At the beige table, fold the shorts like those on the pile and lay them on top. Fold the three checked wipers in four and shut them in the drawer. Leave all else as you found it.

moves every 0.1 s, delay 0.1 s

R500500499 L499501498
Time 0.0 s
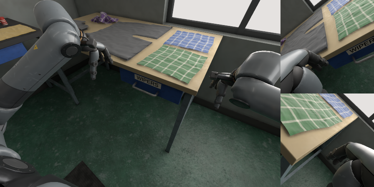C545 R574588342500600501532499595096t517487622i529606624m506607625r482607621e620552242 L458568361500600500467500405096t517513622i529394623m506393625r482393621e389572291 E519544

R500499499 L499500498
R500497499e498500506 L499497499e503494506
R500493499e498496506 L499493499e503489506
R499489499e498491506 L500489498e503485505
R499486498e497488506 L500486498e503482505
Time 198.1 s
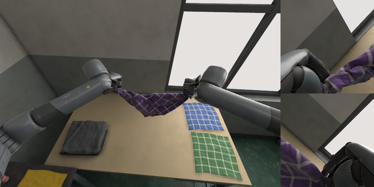C546 R559615366500600500499500600000t517541622i524556624m506558625r487551621e614568264 L467615375500600500470500405000t515456621i524443624m506444624r487449621e396584283 E505545

R494499500500497500500 L506533497501505499500
R492499501500496500500 L508540497502506499500
R491498501501495501500 L509539497502506499500
R491498500501495501500 L510538496502506499500
R491498500500496500500 L511537496503506499500
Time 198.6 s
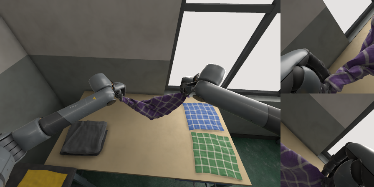C546 R555615367500600500492500600000t517542622i524556624m506558625r487551621e613568266 L471633375501600503462503408000t515456621i524443624m506444624r487449621e398590280 E505545

R492499500500496500500 L513537496503506499500
R492498500500496500500 L513536496502506499500
R491499500500496500500 L514534496502506499500
R491499501500496500500 L515533496503506498500
R491499500500496500500 L517533496503506498500
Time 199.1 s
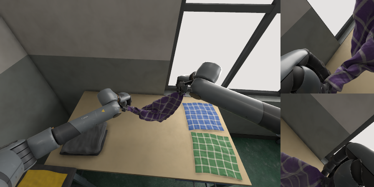C546 R550614369500600500484500599000t517542622i524556624m506558625r487551621e611568268 L478652374504600506451508413000t515456621i524443624m506444624r487449621e404597278 E505545

R490498500501495500500 L520535495503505497500
R489499500501495501500 L525536495504504497500
R489499500500495501500 L528537494504504497500
R490499500500496500500 L530535494505505497500
R490499501500496500500 L530533493505505497500
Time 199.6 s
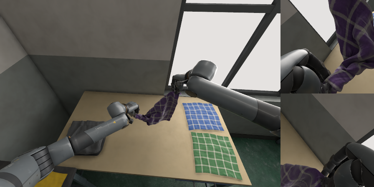C546 R544613370500600500475500597000t517542622i524556624m506558625r487551621e609569271 L490671373510599512444515418000t515456621i524443624m506444624r487449621e415606276 E505545

R490499501500495500500 L528530493504505497500
R491498500500495500500 L524525493504505497500
R494499499500496500500 L518518494504505498500
R496500498500496500500 L512512494503504498500i499516494
R498500498 L506505496502502498500t504486494i499512495m500506497r500499500
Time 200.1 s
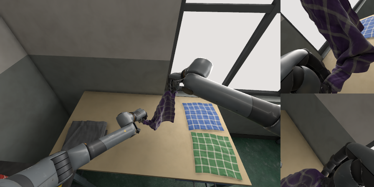C546 R540612371500600500468500595000t517542622i524556625m506558625r487551621e607569274 L503684372515597518438524425000t515456621i524443624m506444624r487449621e429611275 E505545

L502502496501501499500t503499500i500504499m500501499r500495500
Lt502511502i500496500m500495500r499493500
Lt502513502i501495500m500494500r499492500
Lt501512502i501494500r499493500
Lt500505501i500497500
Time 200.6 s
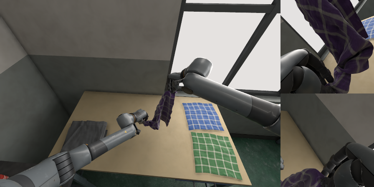C546 R539612371500600500466500594000t517542622i524556624m506558625r487551621e607569275 L504685372517597520437526426011t517467623i525440624m506439624r486441621e430612274 E505545

Lt500501500r500498500
Lt500501500i500498500m500497500r500497500
Lt500502500r500497500
Li500498500
hold
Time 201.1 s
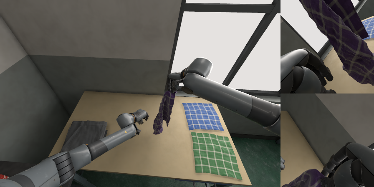C546 R539612371500600500466500594000t517542622i524556625m506558625r487551621e607569275 L504685372517597520438526426018t517471624i525436624m506435625r486436621e430612274 E505545

Lt500503500i500497500m500498500r500497500
Lt500504500i500496500m500497500r500496500
Lt500503500m500497500
hold
Lt500502500i500498500m500497500r500498500
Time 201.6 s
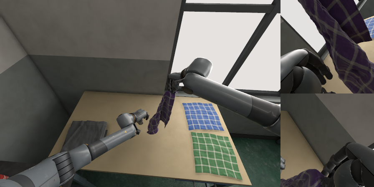C546 R539612371500600500466500594000t517542622i524556625m506558625r487551621e607569274 L504685372517597520438526426026t517475624i525432624m506432625r485431621e430612274 E505545

Lt500504500i500497500m500496500r500497500
Lm500497500
Lt500502500
Lt500502500i500498500m500498500r500498500
Lt500504500i500496500m500497500r500496500
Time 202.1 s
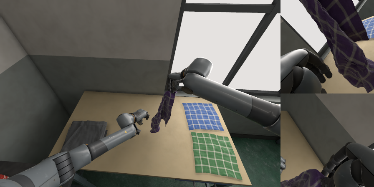C546 R539612371500600500466500594000t517542622i524556625m506558625r487551621e607569274 L504685372517597520438526426033t517478624i526429624m506428625r485428621e430612274 E505545

Lt500503500m500497500
hold
Lt500502500i500498500m500498500r500498500
L497499495501502498500t500504500i500497500m500497500r500497500
L492498494502504497500t500502500i500498500m500498500r500498500
